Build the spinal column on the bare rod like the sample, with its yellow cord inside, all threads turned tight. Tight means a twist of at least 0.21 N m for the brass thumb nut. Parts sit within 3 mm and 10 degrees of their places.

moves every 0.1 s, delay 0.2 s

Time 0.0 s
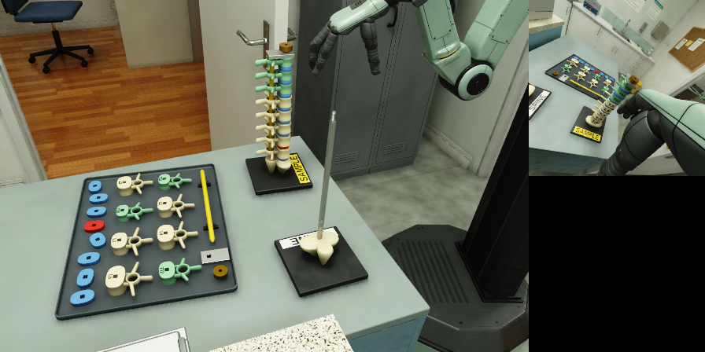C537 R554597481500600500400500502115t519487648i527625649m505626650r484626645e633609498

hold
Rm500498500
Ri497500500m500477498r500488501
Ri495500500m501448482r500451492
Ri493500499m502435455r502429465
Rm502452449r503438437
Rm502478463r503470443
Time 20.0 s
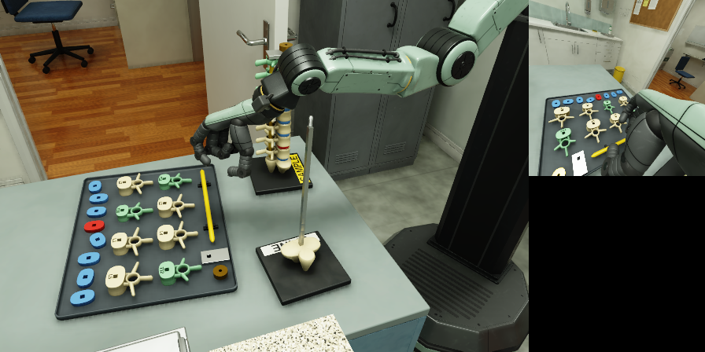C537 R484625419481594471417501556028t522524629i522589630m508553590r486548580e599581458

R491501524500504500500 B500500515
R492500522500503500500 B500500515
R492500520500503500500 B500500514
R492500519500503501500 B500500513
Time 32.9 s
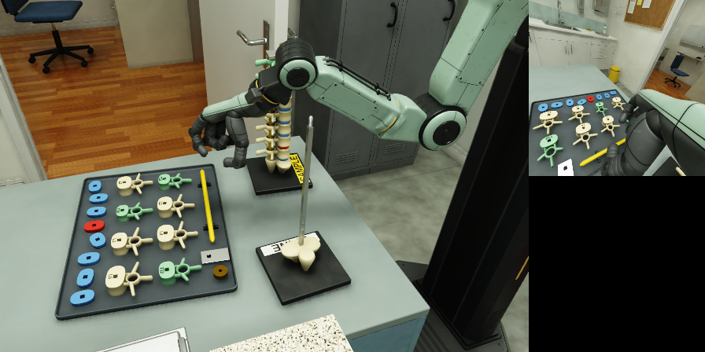C537 R479625426479594472420501560028t522524629i522589630m508553590r486548580e594610442

R459498491498507502500
R455497491498508502500
R453496491498508502500
R453496491498508503500
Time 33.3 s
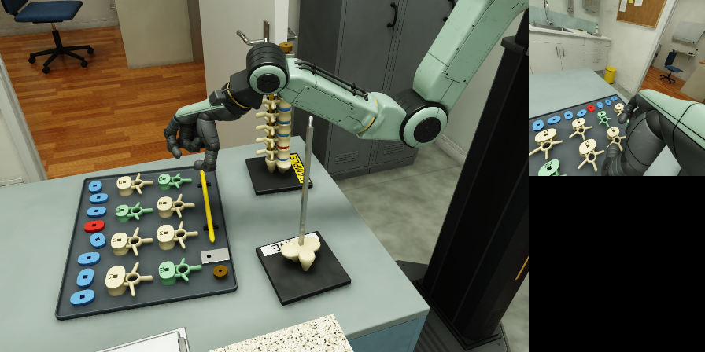C537 R462624423474592472427500568027t522524629i522588630m508553590r486548580e580605439

R453496490498508503500
R454496490498508503500
R454496490498508503500
R456496491498508503500
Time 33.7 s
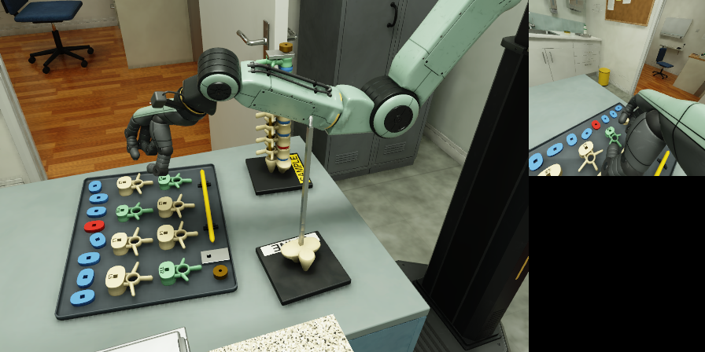C537 R443623419469591472434501575027t522524629i522588630m508553590r486548580e567598435

R460496492499508503500
R470497494499506503500
R480498496499504502500
R490499498
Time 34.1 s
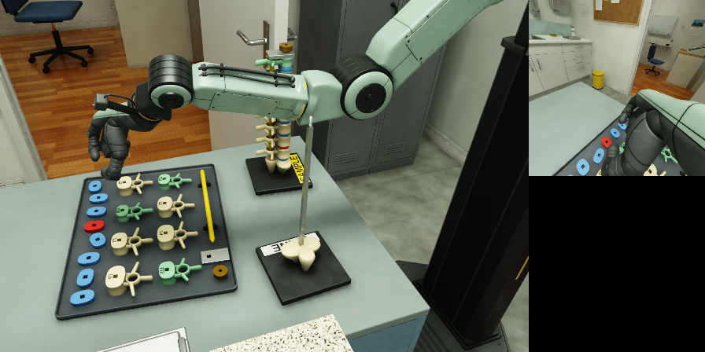C537 R424621415463589474443500582027t522524629i522588630m508553590r486548580e550584429

hold
hold
hold
R500503500e501505500
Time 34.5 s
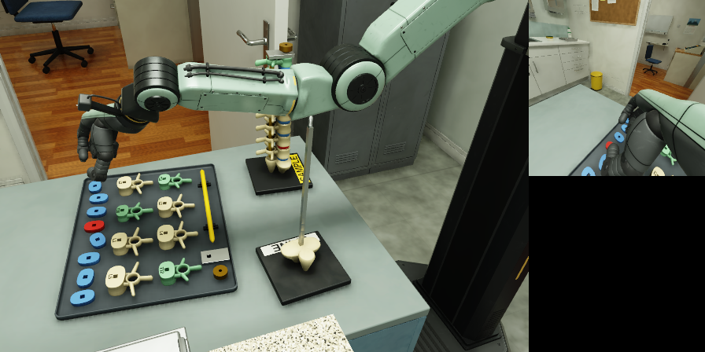C537 R420621414461589474446500584027t522524629i522588630m508553590r486548580e545579428

R500510500e501511500
R500516500e501517500
R500521500e501521500
R500526500e501522500
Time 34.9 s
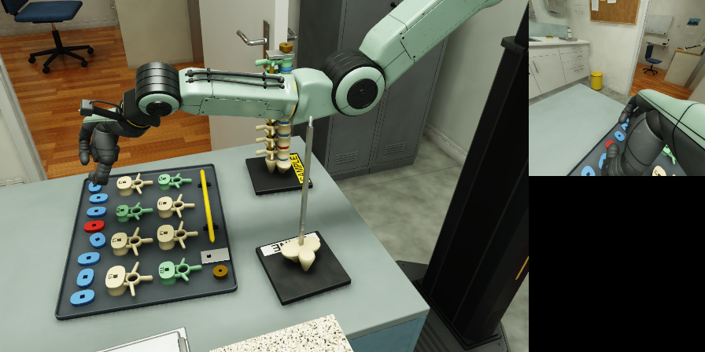C537 R420624414461588474446500584027t522524629i522588630m508553590r486548580e546581428

R500526500e501521500
R500522500e501521500
R500521500e501521500
R500520500e500521500
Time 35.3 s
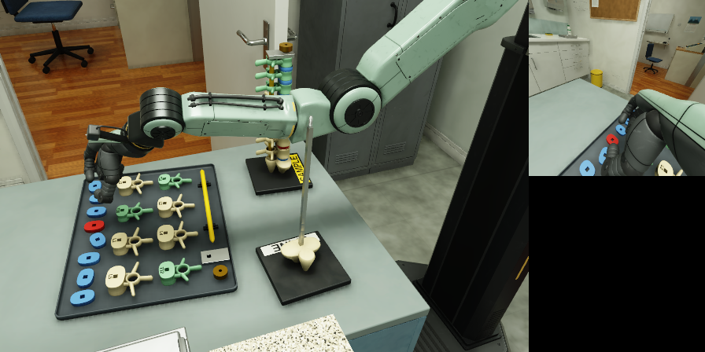C537 R420636414461588474446500584027t522524629i522588630m508553590r486548580e546593428

R500520500e500521500
R500520500e501521500
R500519500e501521500
R500520500e501521500
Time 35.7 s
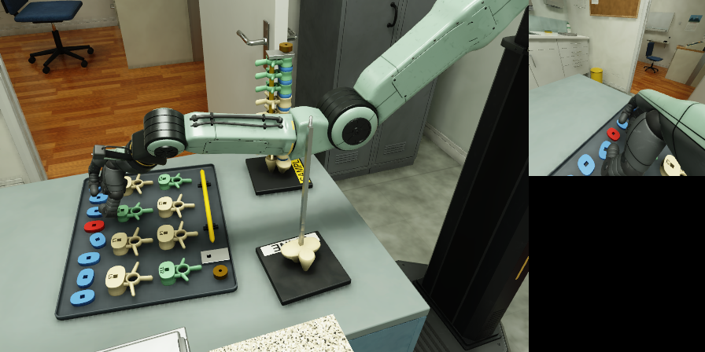C537 R420645414461588474446500584027t522524629i522588630m508553590r486548580e546600428

R500521500e501521500
R500518500e500521500
R500512500e500518500
hold
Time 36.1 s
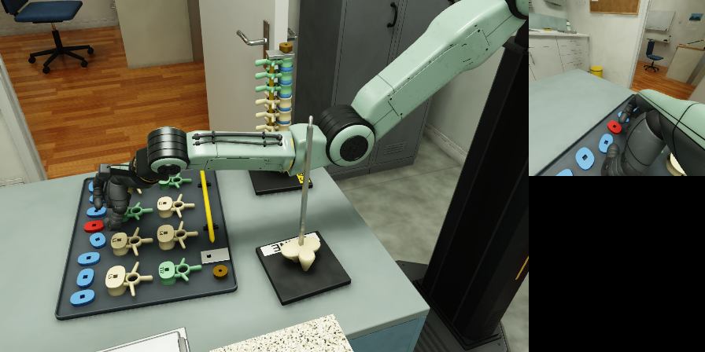C537 R420655414461588474446500584027t522524629i522588630m508553590r486548580e546612428

hold
hold
hold
hold
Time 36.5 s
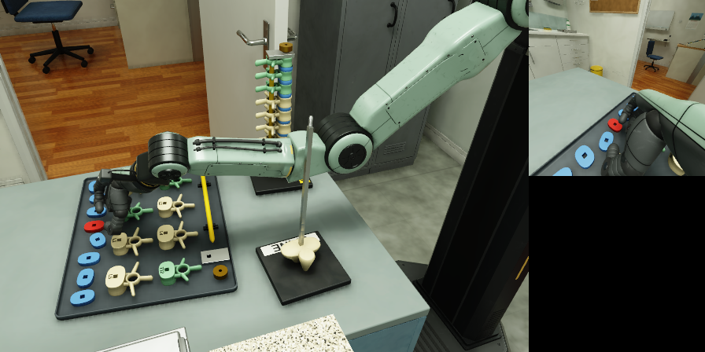C537 R420656414461588474446500584027t522524629i522588630m508553590r486548580e545614428

R492507496500499500500
R485514493
R485519493500499501500
R490522495500499501500
R496519497
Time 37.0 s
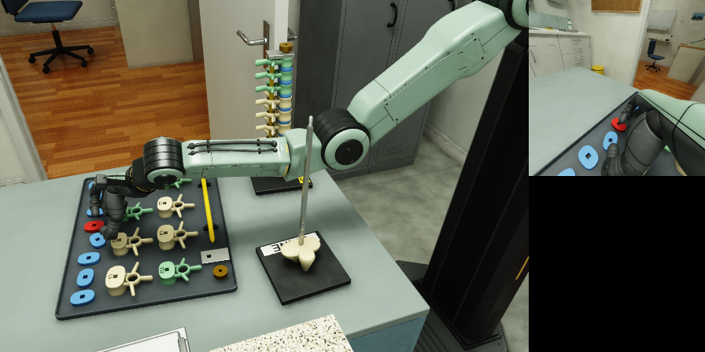C537 R416660412461588474445500583027t522524629i522588630m508553590r486548580e541608426

R499512499
R500506500500500500500
hold
hold
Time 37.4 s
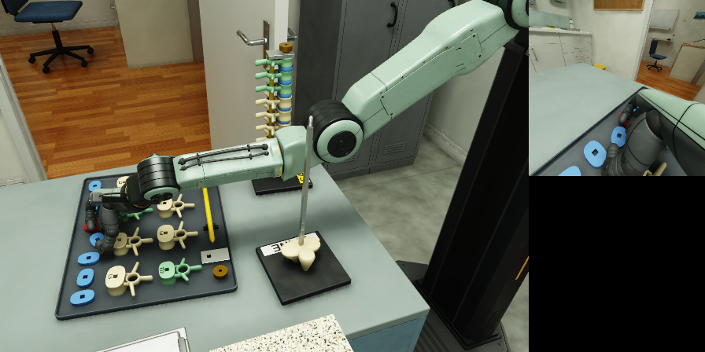C537 R414667411461588474444500583027t522524629i522588630m508553590r486548580e539606426

hold
Rt500504500i500497500
Rt500505500i501495500
Rt500505500
Rt500504500i501495500
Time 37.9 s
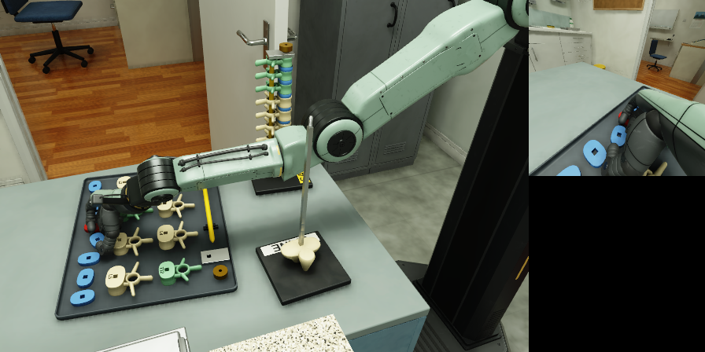C537 R414667411461588474444500583025t522525629i522587630m508553590r486548580e539606426

Ri500495500
Rt500502500i500495500
Rt500502500i500495500
Rt500503500i501495500
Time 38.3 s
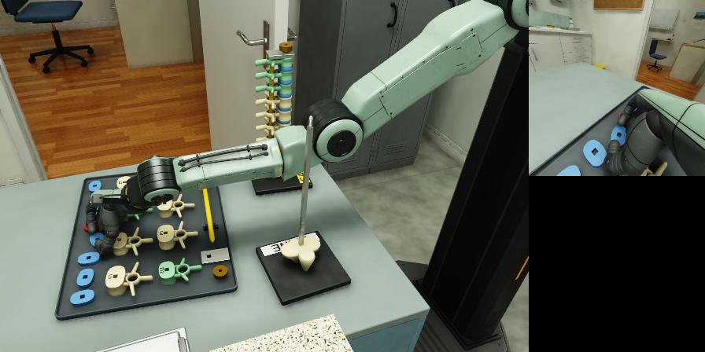C537 R414667411461588474444500583017t522530629i523580630m508553590r486548580e539606426

Rt500503500i501495500
Rt500504500i501495500
Rt499504499i500495500
Ri500495500
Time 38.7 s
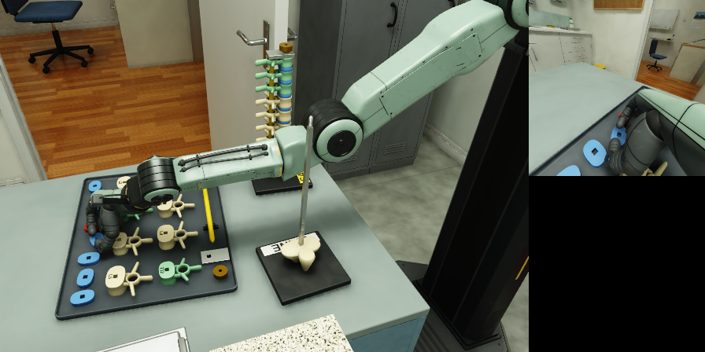C537 R414667411461588474444500583010t523534629i524574630m508553590r486548580e539606426

Rt500503500i500495500
Rt500503500i500495500
Rt500504500i500495500
Rt500504500i501495500
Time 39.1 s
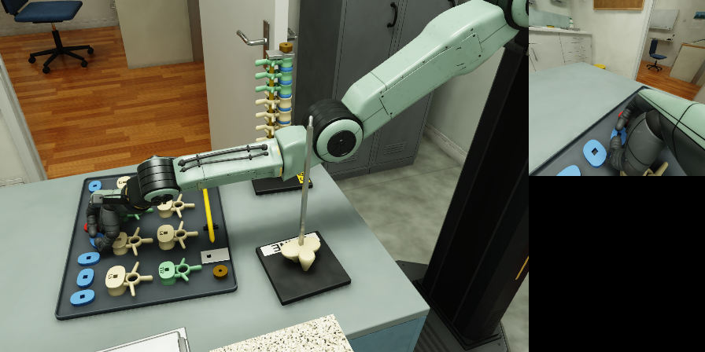C537 R414667411461588474444500583003t522538629i524568631m508553590r486548580e539606426

Rt500504500
Rt500504500i500497500
Rt500505500
Rt500505500i500499500
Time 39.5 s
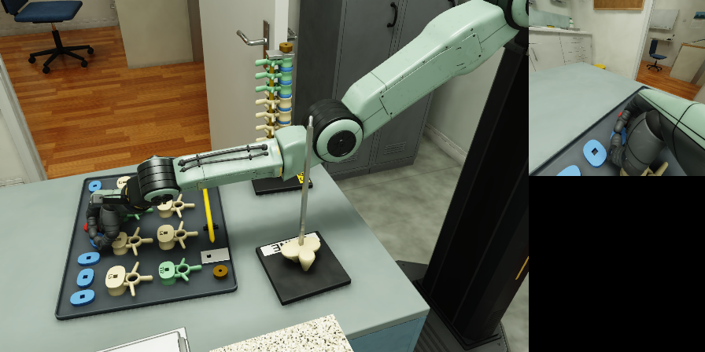C537 R414667411461588474444500583000t522542629i525564631m508553590r486548580e539606426

R500496500t500505500
R500488500t500505500
R500482500t500501499i500498499m500500499
R500481500t501501498i501497498m500500497r500500497
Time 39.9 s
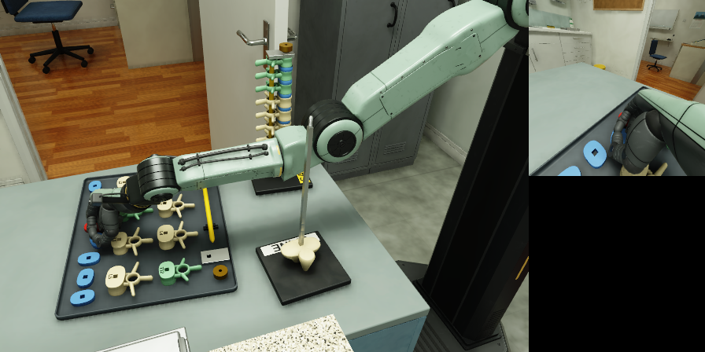C537 R414666411461588474444500583000t522547629i525563631m508553590r486548580e539606426

R500485500t501501498m500499496r500500496
R500493500m500500496
Ri500498499m500500496r500501497
Rr500501497
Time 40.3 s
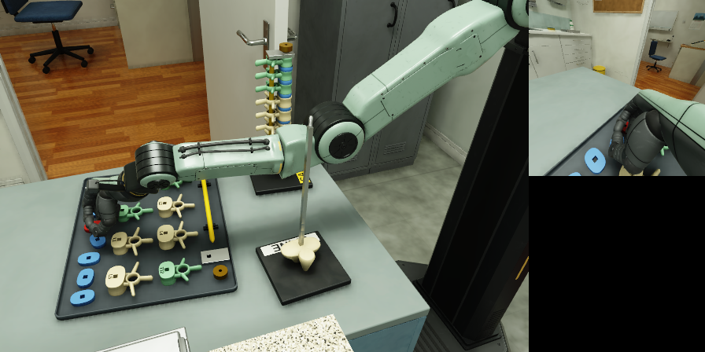C537 R414659411461588474444500583000t522547628i526562630m508552587r486549577e540607426

Rm500500498
R500499500
R500495500m500500499e500496500
R500490500e500490500
R500485500e500484500
